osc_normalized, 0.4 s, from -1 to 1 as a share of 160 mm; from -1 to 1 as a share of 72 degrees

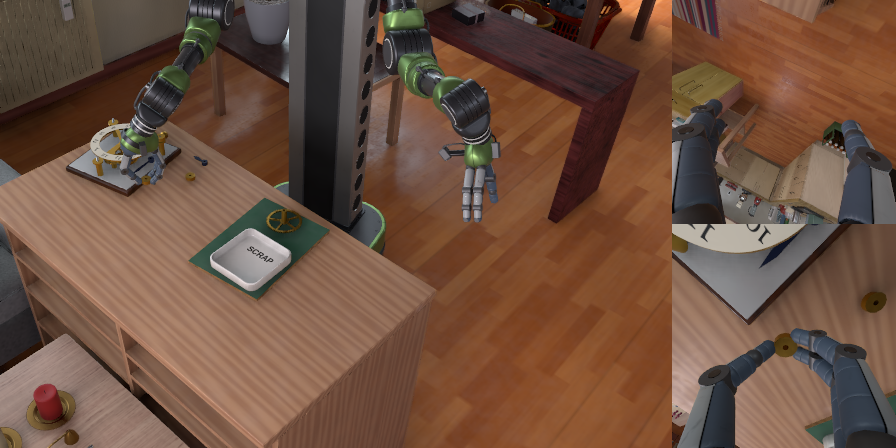R 627 -145 861, 0 0 -100, -78 62 0, 16, tips 0 -17 144, 12 16 146, -12 16 147. L 532 686 1057, 33 34 -88, -94 6 -33, 126, tips 0 75 145, 12 -74 147, -12 -74 147. Base. Camera 1766 919 2073, -68 -31 -67, -46 89 4

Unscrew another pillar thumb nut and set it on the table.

[-0.015, 0.217, -0.197, -0.004, 0.001, -0.074, 0.99, 0.000, 0.000, 0.000, 0.000, 0.000, 0.000, 0.000, 0.000, 0.000, 0.000, 0.002, -0.001, 0.000, 0.000, 0.000, -1.00, 0.000, 0.000, 0.000, 0.000, 0.000, 0.000, 0.000, 0.000, 0.000, 0.000, 0.000, 0.000]
